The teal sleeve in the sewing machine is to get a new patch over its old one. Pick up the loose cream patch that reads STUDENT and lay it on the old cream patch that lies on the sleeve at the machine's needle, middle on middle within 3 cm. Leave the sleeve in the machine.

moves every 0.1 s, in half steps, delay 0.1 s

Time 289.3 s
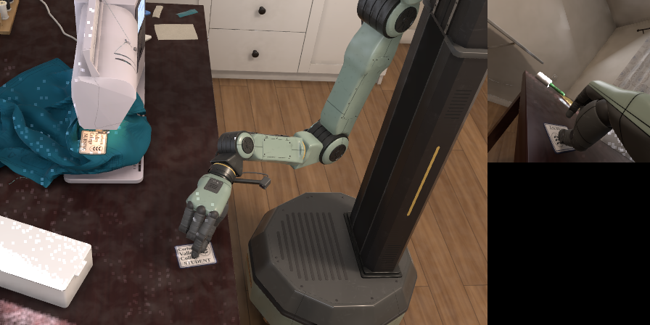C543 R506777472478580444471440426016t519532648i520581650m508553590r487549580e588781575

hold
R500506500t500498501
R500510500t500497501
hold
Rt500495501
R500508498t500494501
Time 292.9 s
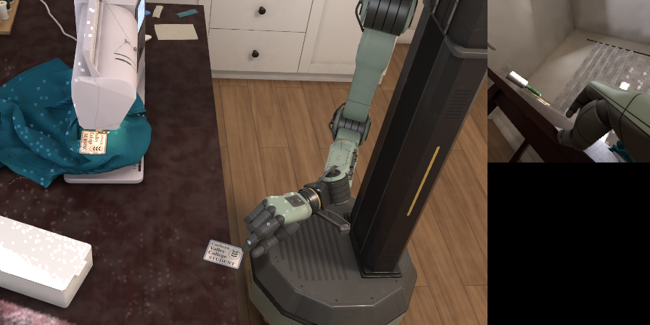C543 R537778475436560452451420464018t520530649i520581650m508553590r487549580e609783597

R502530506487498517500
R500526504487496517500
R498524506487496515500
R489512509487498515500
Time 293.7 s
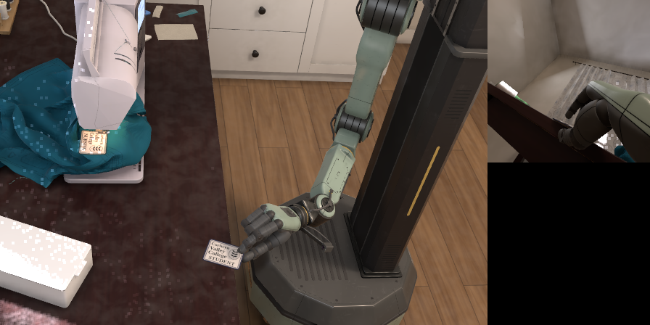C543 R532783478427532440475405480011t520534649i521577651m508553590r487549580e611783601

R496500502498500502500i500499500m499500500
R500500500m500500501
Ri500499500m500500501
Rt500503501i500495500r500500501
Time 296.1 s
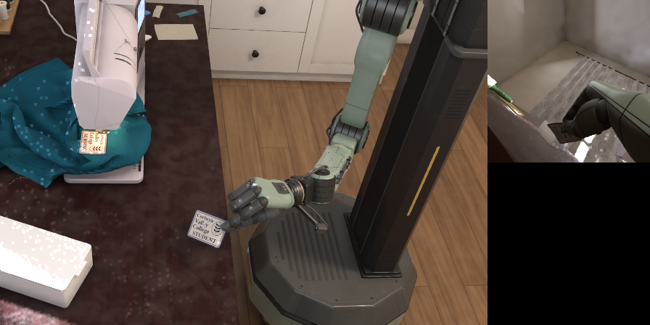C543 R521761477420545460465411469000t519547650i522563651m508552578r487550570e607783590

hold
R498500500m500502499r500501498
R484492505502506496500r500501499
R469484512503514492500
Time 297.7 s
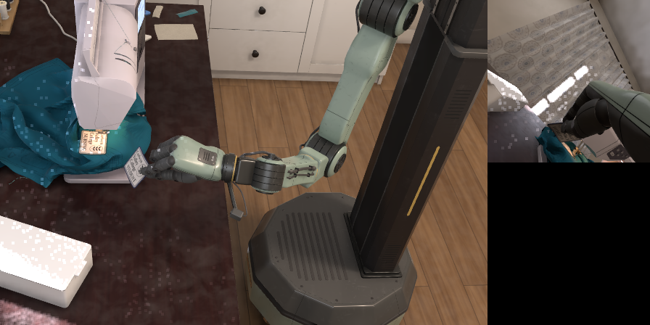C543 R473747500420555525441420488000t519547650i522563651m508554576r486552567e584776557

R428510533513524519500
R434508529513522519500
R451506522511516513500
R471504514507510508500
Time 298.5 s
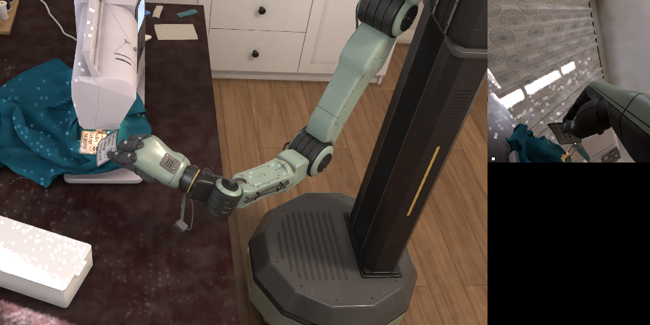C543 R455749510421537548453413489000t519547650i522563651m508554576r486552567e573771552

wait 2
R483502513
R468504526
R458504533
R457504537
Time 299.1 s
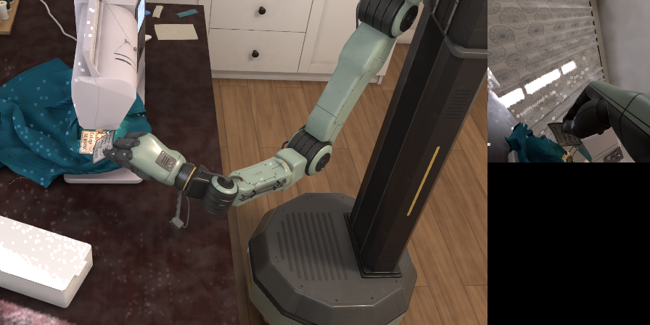C543 R451749513421537549453413489000t519547650i522563651m508554576r486552567e572771553

R464504535
R474506530
R482512523
R489518515
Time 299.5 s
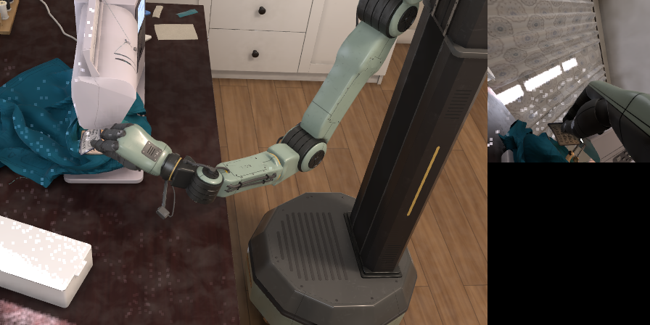C543 R443750521421537548453413489000t519547650i522563651m508554576r486552567e568771556

R494518506
R498516502
hold
R502504500
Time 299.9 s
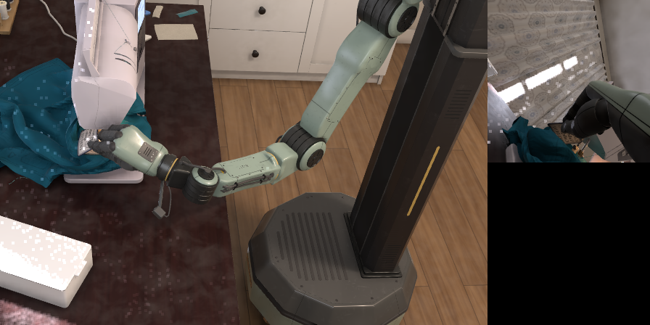C543 R442754522420537548453413489000t519547650i522563651m508554576r486552567e568771557

R502500500
hold
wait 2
Rt501510496i501492497m500499503r500499503
Rt501500498i500502499m500500507r500499506
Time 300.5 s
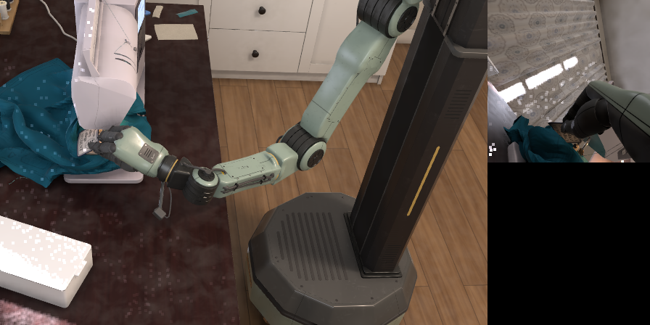C543 R442754522421537548453413489000t519547650i522563651m508554576r486552567e569771557

Rt501494499i499509500m500498510r500496509
Rt501494499i499511499m500499509r500497508
Rt501494500m500500506r500499506
Rt500497500i499503500
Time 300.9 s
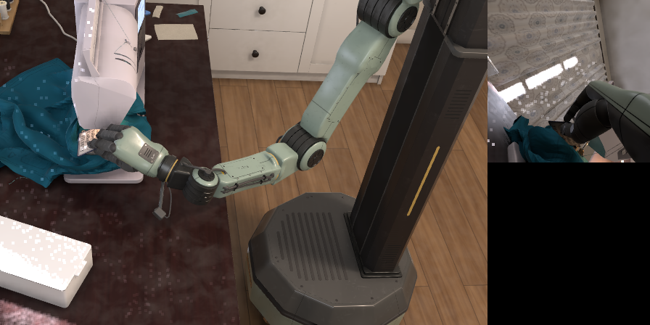C543 R442754522421537548453413489000t519542649i522570650m508552586r487548576e569771557

Rt500499500m500500502
R502500498
R511502487
R522500472500500498500t500498500i500502500
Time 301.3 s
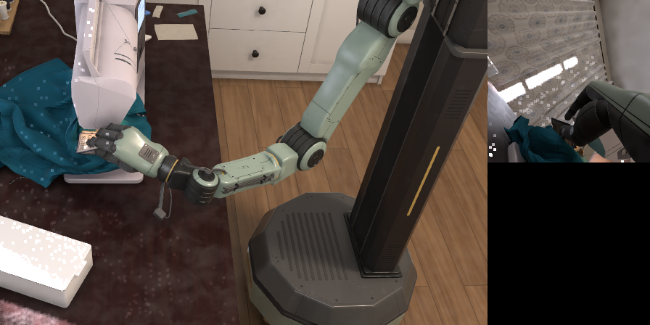C543 R442754522421537548453413489004t520540649i521573650m508553590r487548579e569771557

R535490459498500494500t500494500i499505500
R547476454495502488500t500491500i499509500
R555460454493504481500t500490500i499510500
R559444455490504475500t500492500i499508500
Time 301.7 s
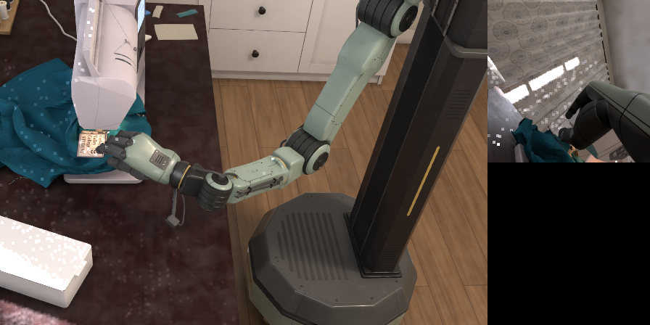C543 R453750512425545548445417493017t519531649i520581650m508553590r487548579e571770551

R561438455490504471500t500496500
R559440457490504471500
R555446462490504473500
R548452466490504477500
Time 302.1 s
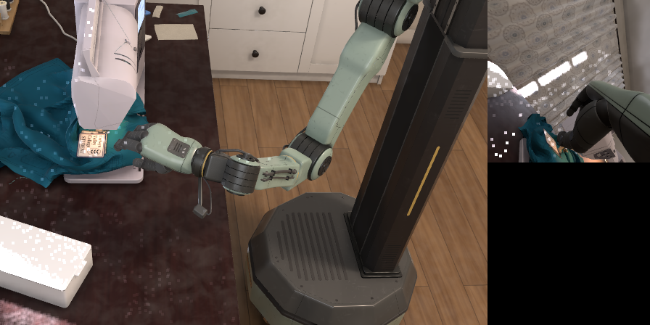C543 R465739503436562545430428499023t519527649i520586650m508553590r487548579e571766543

R534464475493502482500
R519478485497502490500
R508490493500502496500
hold
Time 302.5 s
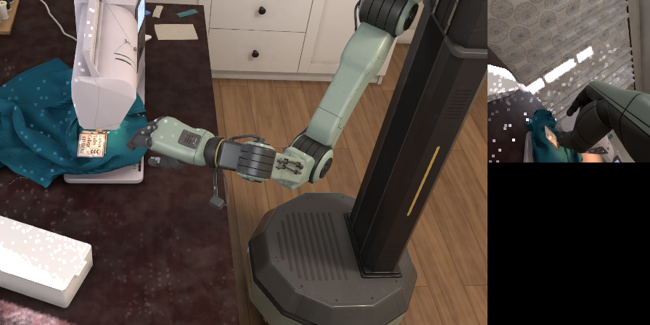C543 R472733498444570544423436503023t519527649i520586650m508553590r487548579e569760534

hold
hold
hold
hold
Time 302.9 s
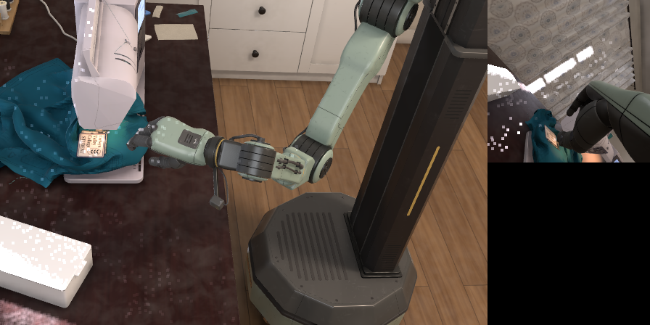C543 R472733498444570544423436503023t519527649i520586650m508553590r487548579e569759534

hold
hold
hold
hold
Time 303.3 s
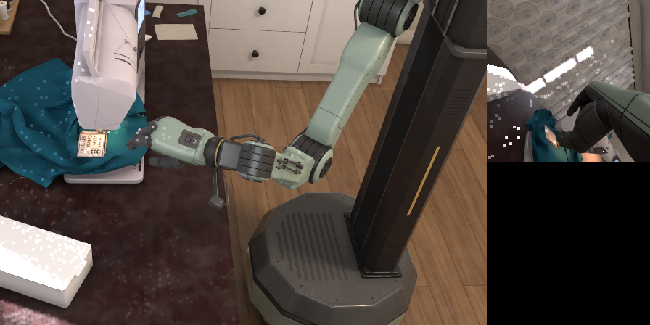C543 R472733498444570544423436503023t519527649i520586650m508553590r487548579e569759534

done
